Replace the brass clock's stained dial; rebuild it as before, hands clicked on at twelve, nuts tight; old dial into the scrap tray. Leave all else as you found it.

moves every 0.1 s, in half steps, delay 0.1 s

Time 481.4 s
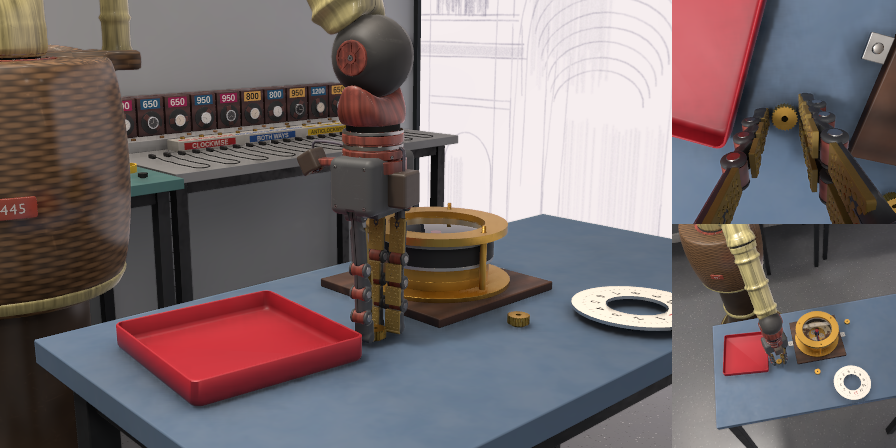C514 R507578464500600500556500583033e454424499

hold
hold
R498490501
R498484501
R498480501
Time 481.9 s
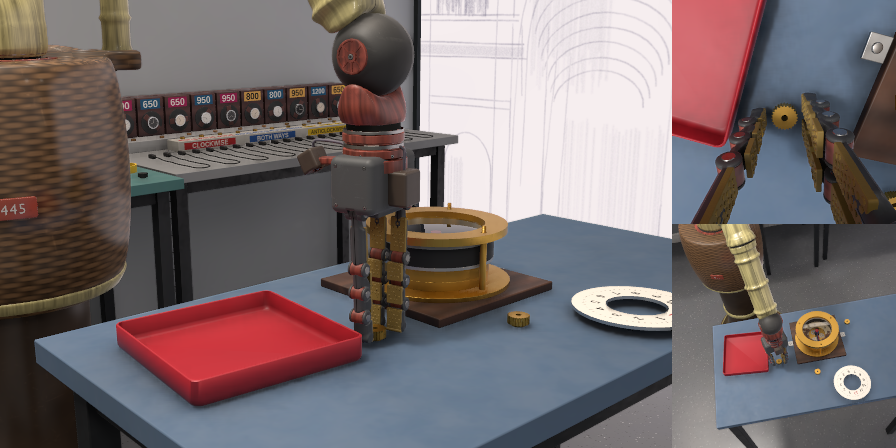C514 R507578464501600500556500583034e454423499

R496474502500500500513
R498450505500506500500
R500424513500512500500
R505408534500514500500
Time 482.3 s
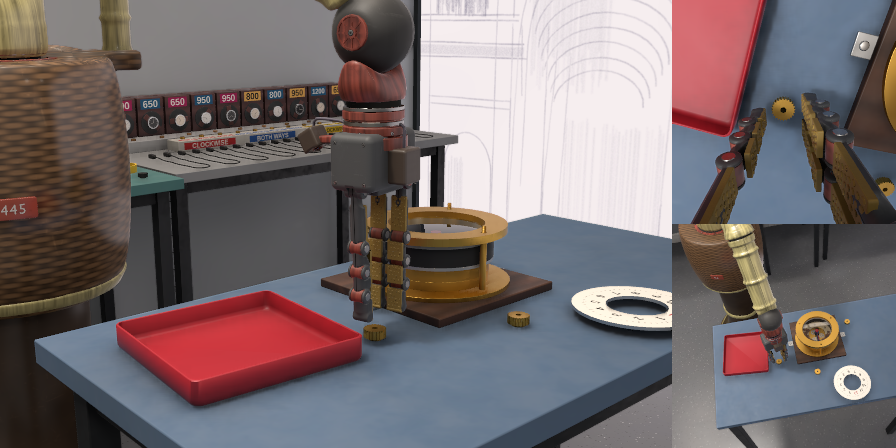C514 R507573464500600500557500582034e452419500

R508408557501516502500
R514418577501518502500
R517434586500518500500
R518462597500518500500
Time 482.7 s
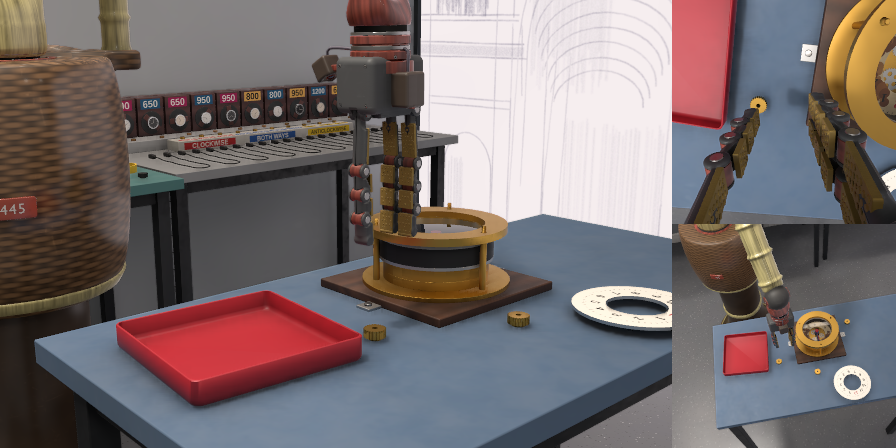C514 R510553477500600499568500574047e448405509

R519486599503518501500
R515506578503514501500
R510514547502510499500
R501512522
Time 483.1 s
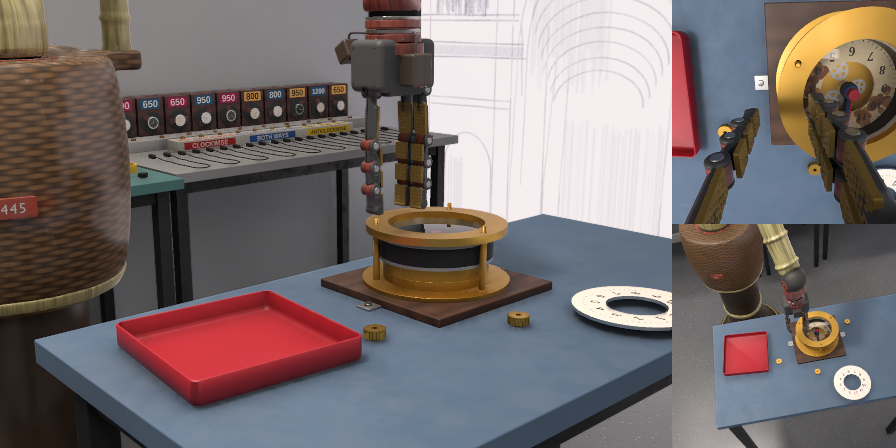C514 R514550493500600499575500566047e450400520

hold
hold
R496494502500500500500
Re522500490
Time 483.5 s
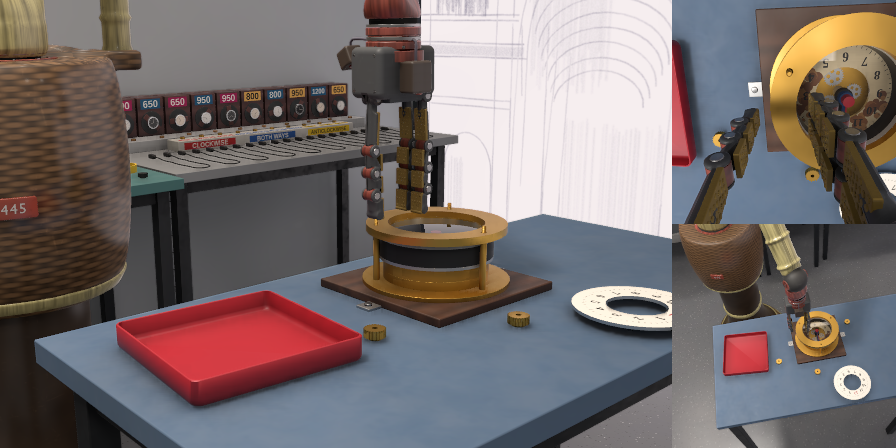C514 R514552496500600500577500564047e451401521

hold
hold
hold
R498504501
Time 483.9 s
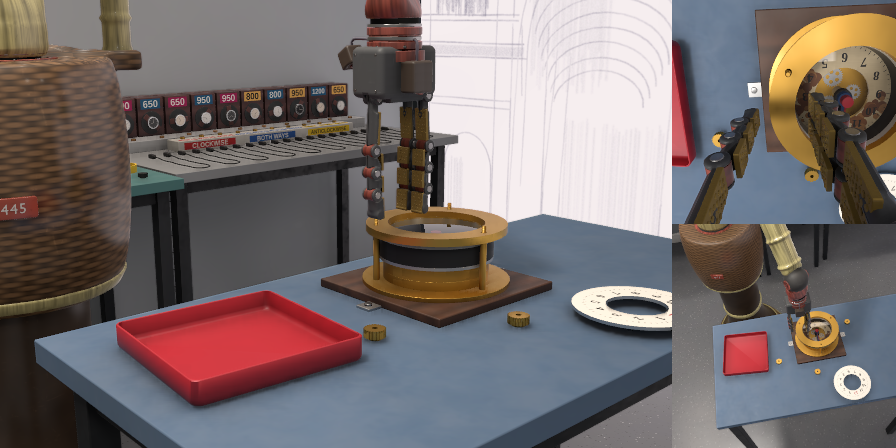C514 R514552496500600500576500564047e452400521

R498516501
R498526501
R498528501500500500477
R498520501
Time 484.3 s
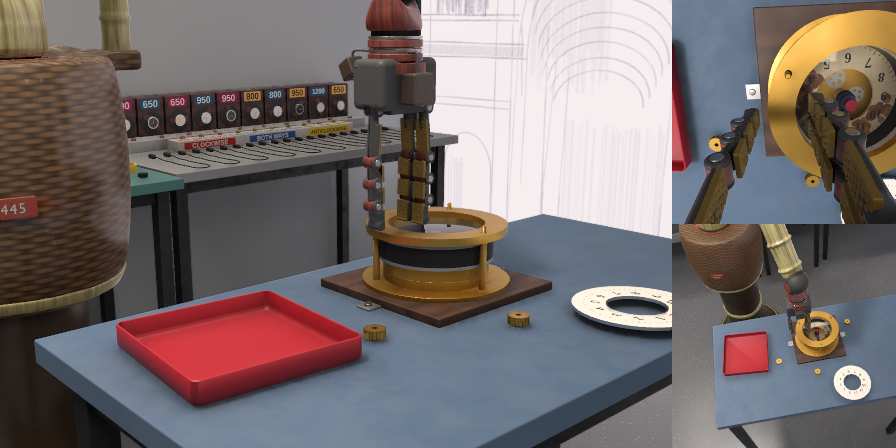C514 R514557496500600500576500564047e453403521

R498510501
hold
hold
hold
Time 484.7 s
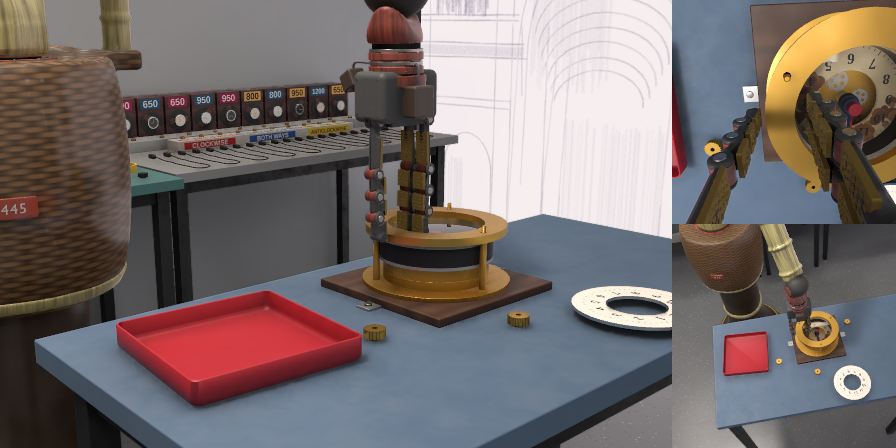C514 R515559496500600500576500564044e455405520

hold
hold
hold
R496492502
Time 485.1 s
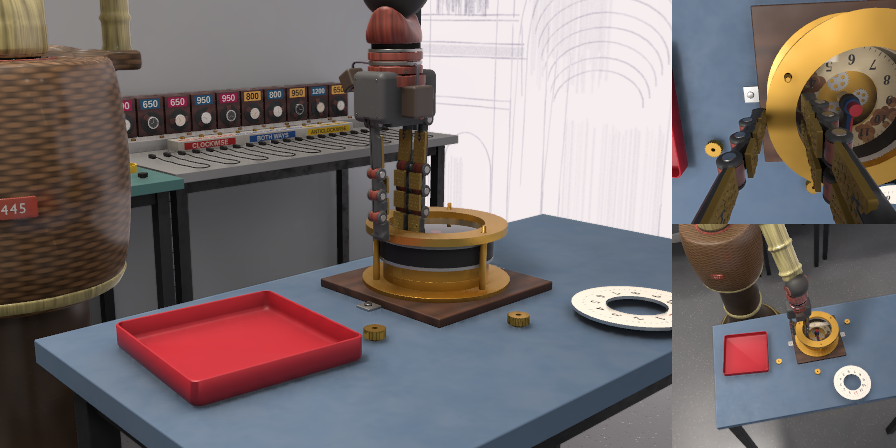C514 R514559496500600500576500564033e455405520

R496486502
R498478501
R498472501
R498470501
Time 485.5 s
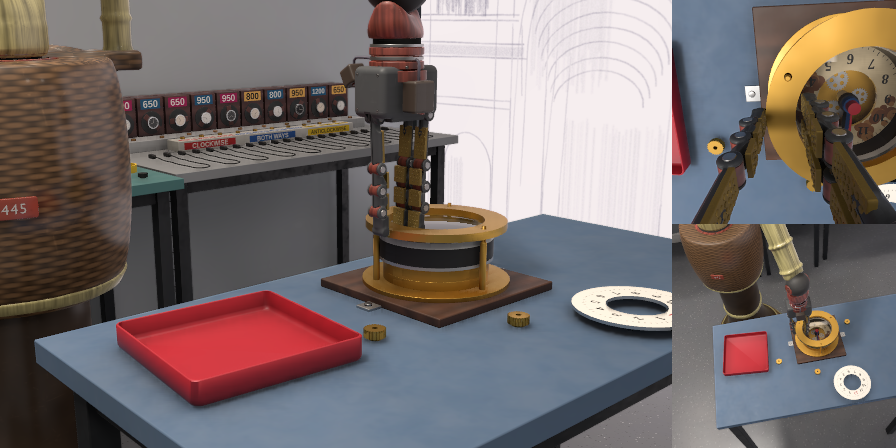C514 R515557496499600499577501564033e454404521

R500466504
R516462516
R536462533
R560474552
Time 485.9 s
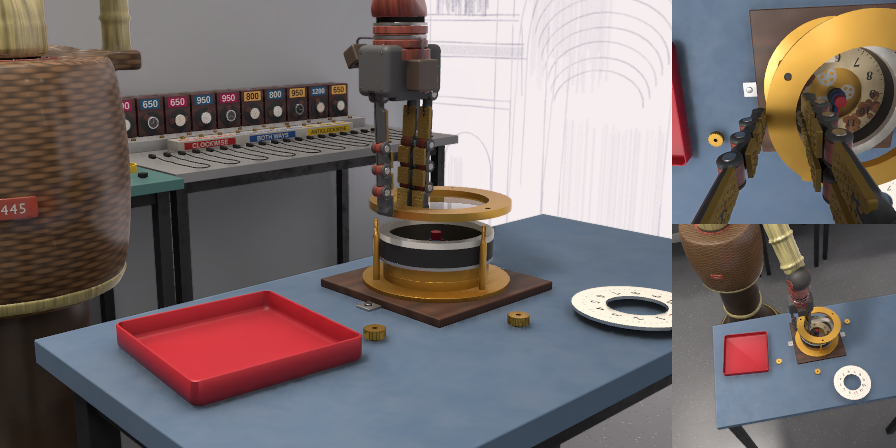C514 R517551498500600499576501564033e453401522

R575486566
R579494571
R581494570503500496500
R578492569
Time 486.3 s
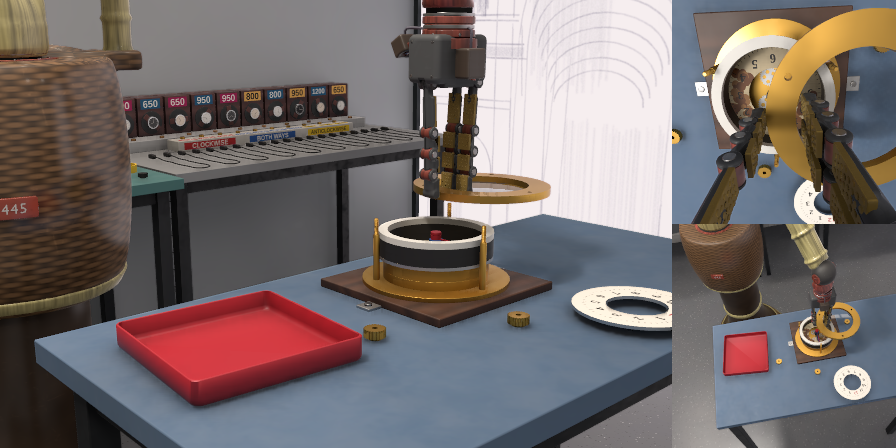C514 R531549510499600499576502564033e459404530

R577492570
R577500570
R576512568
R570536562
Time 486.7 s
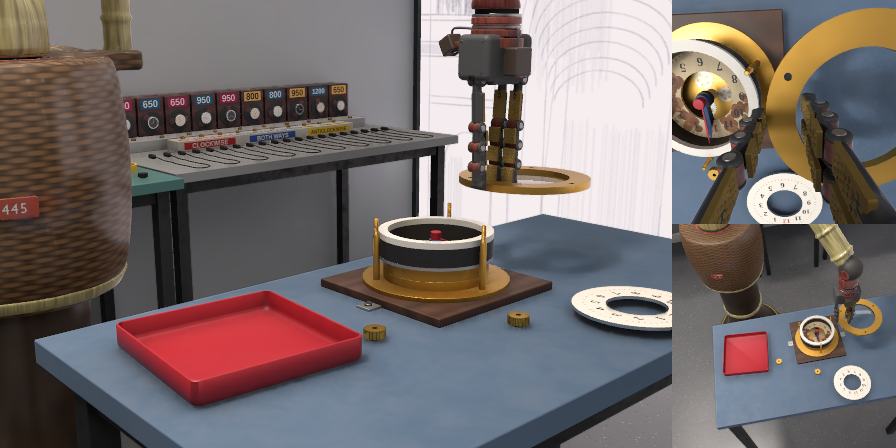C514 R548550525499600499577501564033e467413538

R561558554
R549576544
R540580535
R523574522
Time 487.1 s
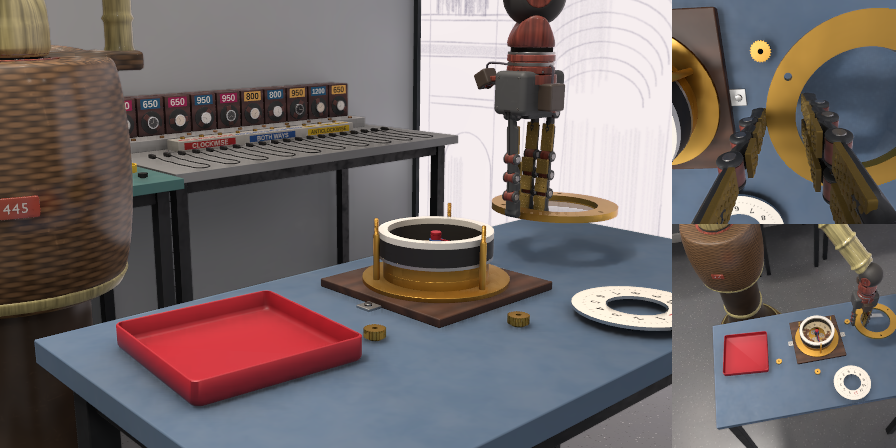C514 R562562536498600499577502564033e477430544

R507562510
R499538503
R496520500
R497508499
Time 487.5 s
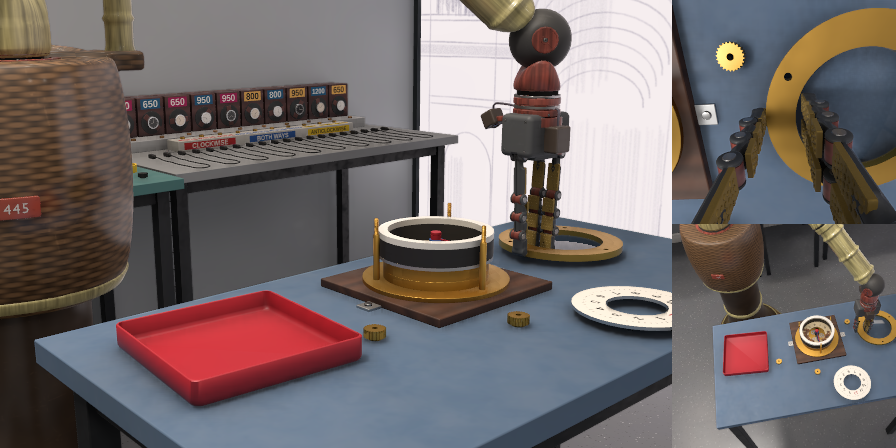C514 R566577539499600500577501564033e480443546

R496506500
hold
hold
hold
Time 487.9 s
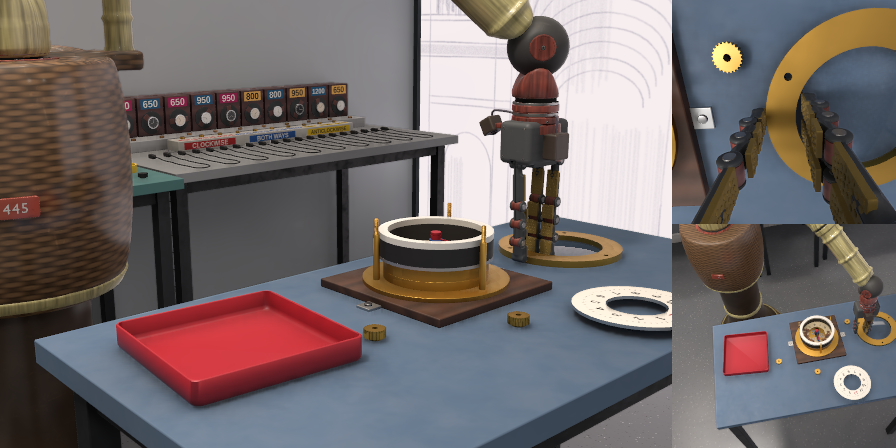C514 R566579539500600500577500564033e480445545

R496496502502500499511
hold
hold
R497496499500500500500
hold
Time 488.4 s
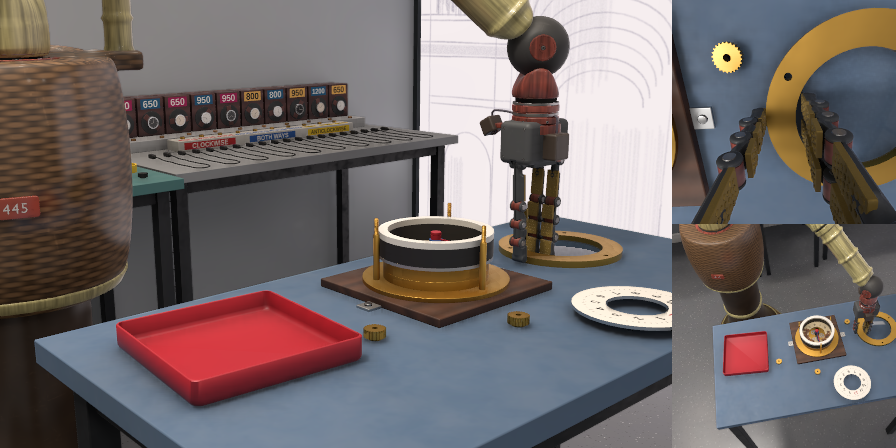C514 R566579539500600500577500564033e481445545

hold
R496496502
hold
hold
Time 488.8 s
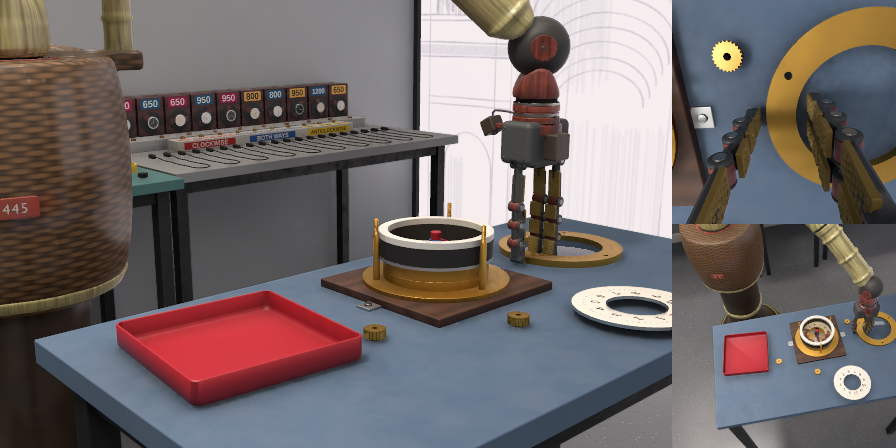C514 R566579539500600500577500564044e481445545

hold
R496484500
R496468500500500500485
R495442498
R485424494
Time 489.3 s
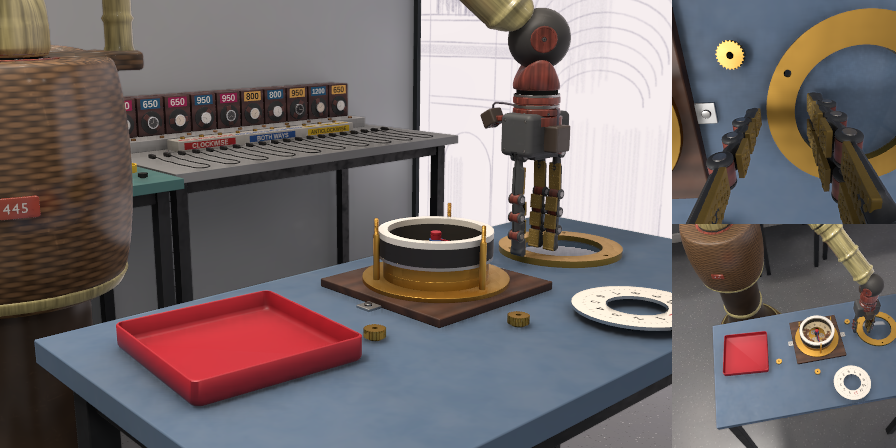C514 R566575539500600500577500564044e480443545

R474408482
R458406468500500500500
R444414455
R433428448
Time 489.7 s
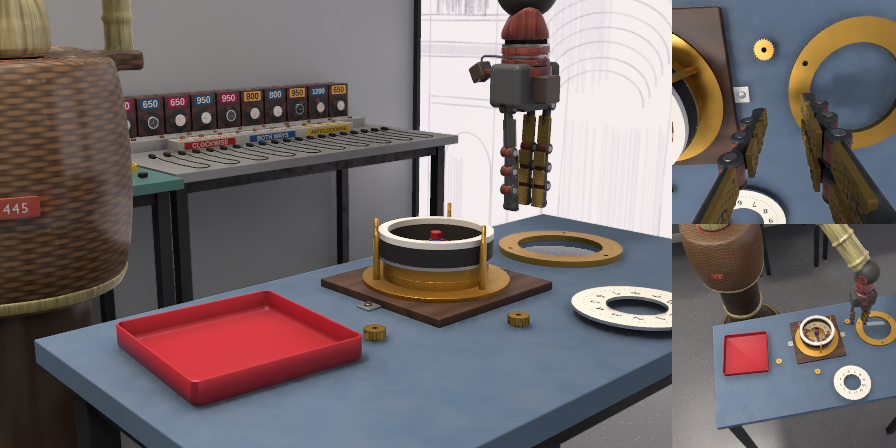C514 R560557534501600500576499564029e475426543

R424456439
R418480433
R412496429
R412496429
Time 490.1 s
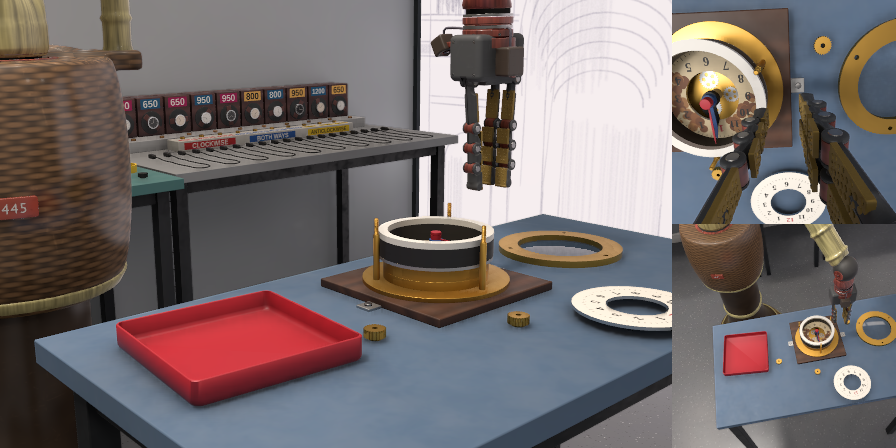C514 R544550521501600500577499564029e466411537

R412496429
R412496429
R413498431
R420502436
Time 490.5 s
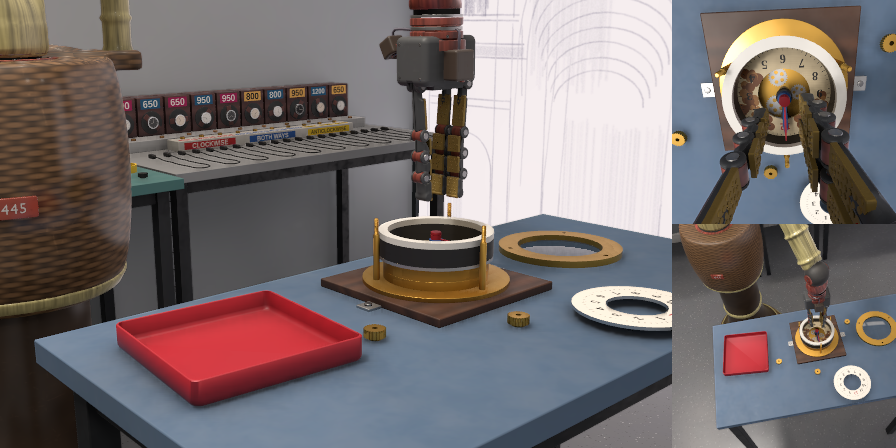C514 R526550506501600501577499564029e457403528

R441516454
R468524474
R487518493
R497504499
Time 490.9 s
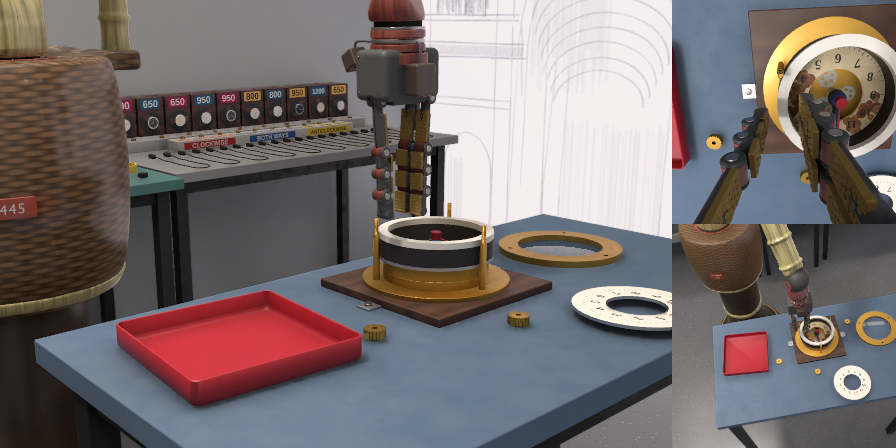C514 R515554497501600501577499564029e453402522

hold
hold
hold
hold
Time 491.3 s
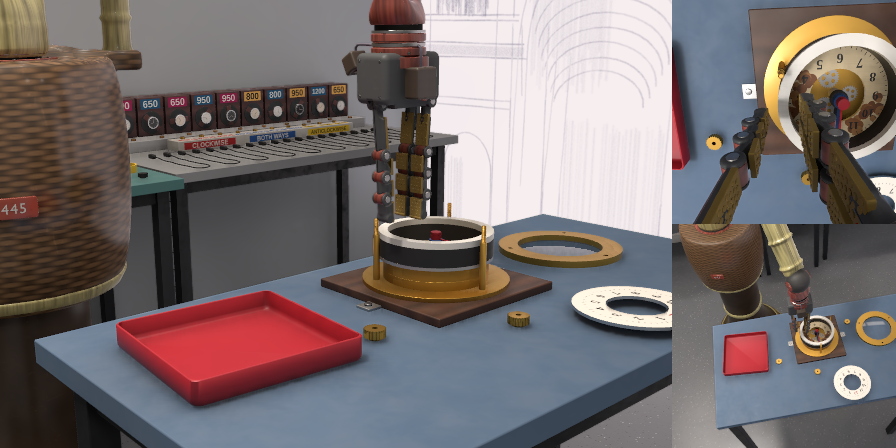C514 R515554497500600500577500564029e453402522

R498508501
R498520501
R498530501
R498534501
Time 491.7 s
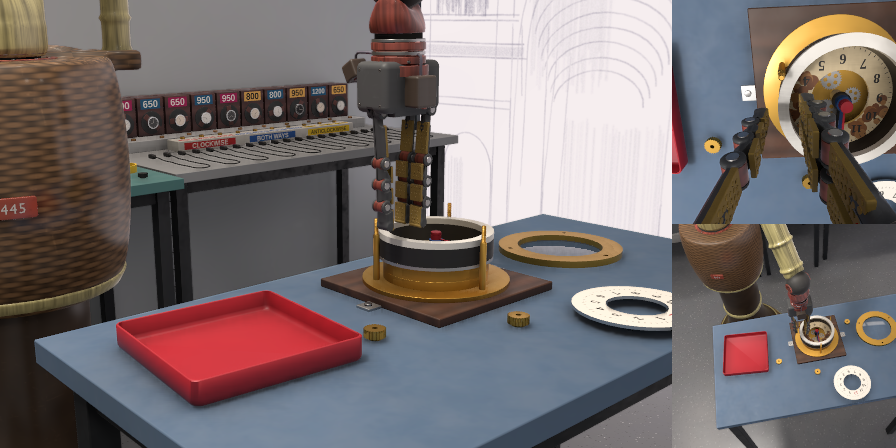C514 R515556497500600500577500564029e454404521

R496536502
R496536502500500500479
R498524501
R496514502
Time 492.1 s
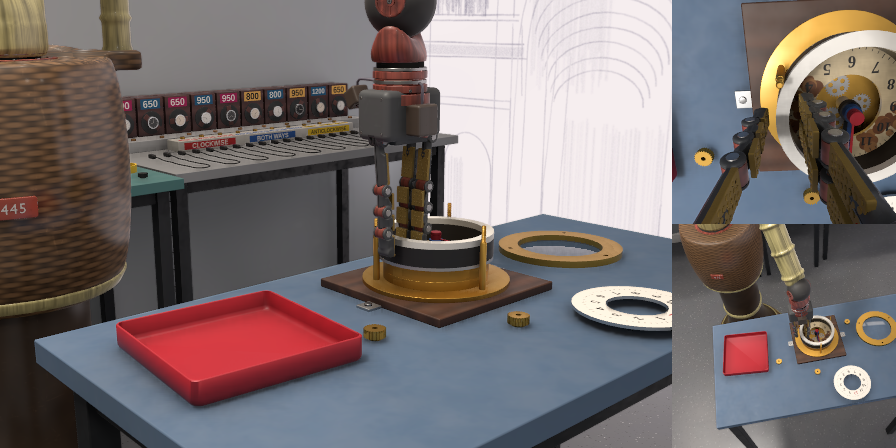C514 R516565497500600500577500564029e457410520

R498502501499500498500
hold
hold
hold
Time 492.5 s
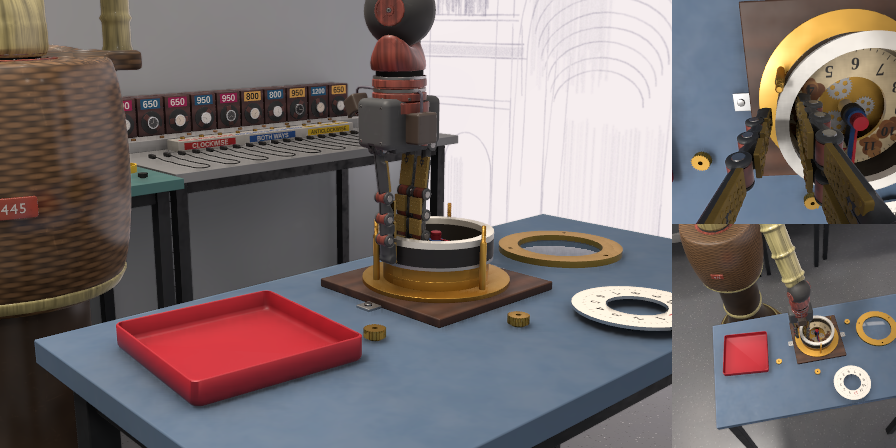C514 R516567497500600500577500564019e458411520

hold
hold
R496488502
R496478502
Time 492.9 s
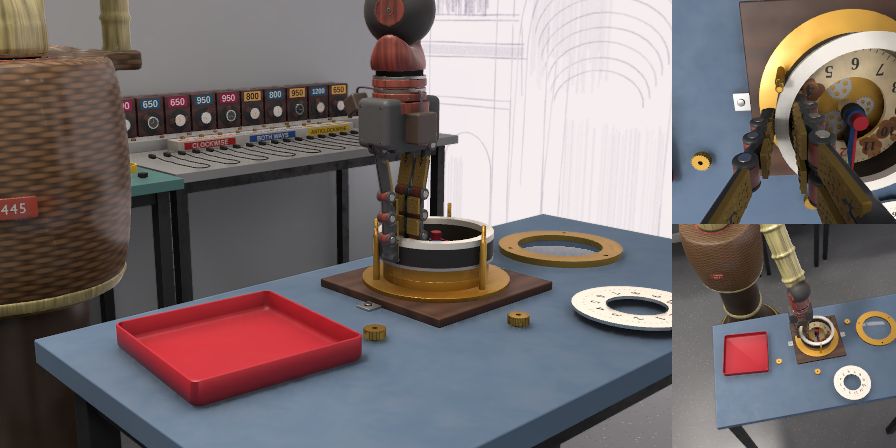C514 R516567497500600500577500564015e458411520

R498466501
R497460499
R496458500
R496460502
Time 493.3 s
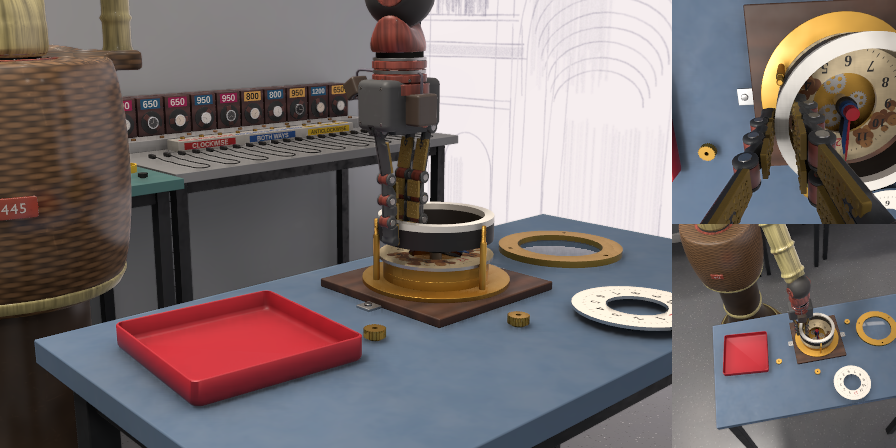C514 R516562497500600500577500564015e456407521

R496460502
R498460496
R501458472
R504462445
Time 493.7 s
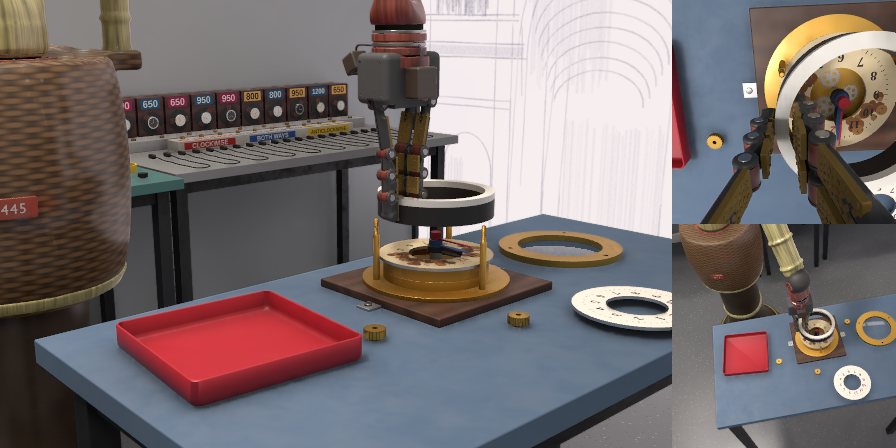C514 R516554497500600500577500564015e453402522

R508474414
R506490394
R509496386
R509496386
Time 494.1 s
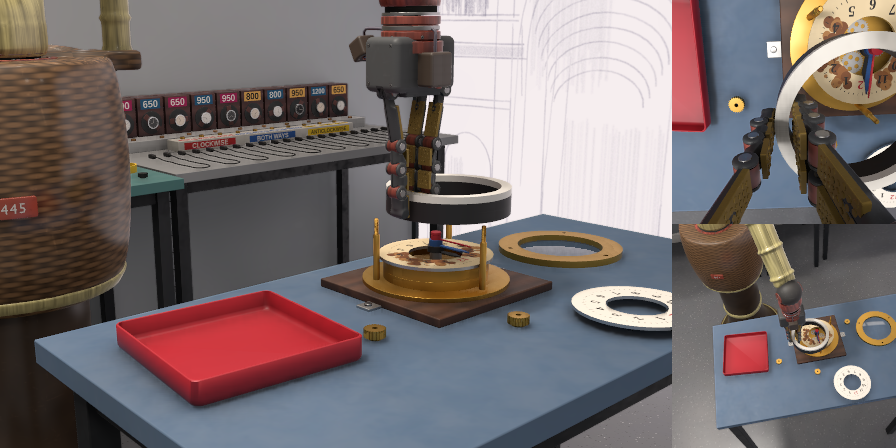C514 R517549477500600501577500564015e451404513

R508494389
R507500391
R508524400
R506554410
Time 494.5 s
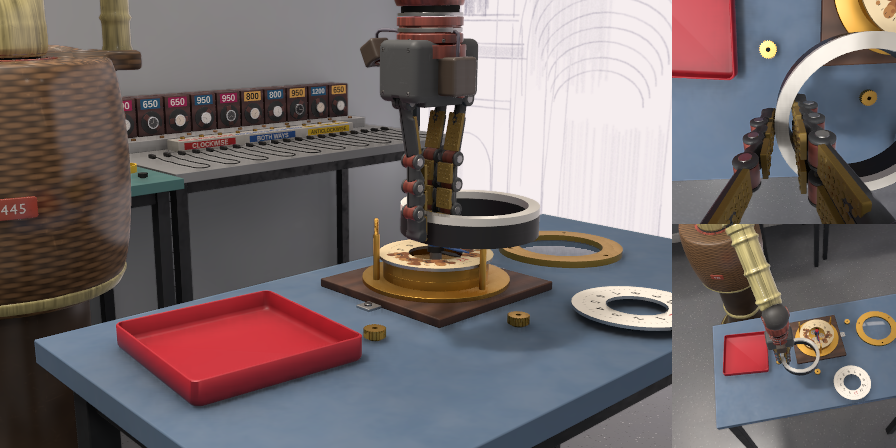C514 R520550453500600501577500564015e452412501

R505580429
R504590445
R501586472
R497572490
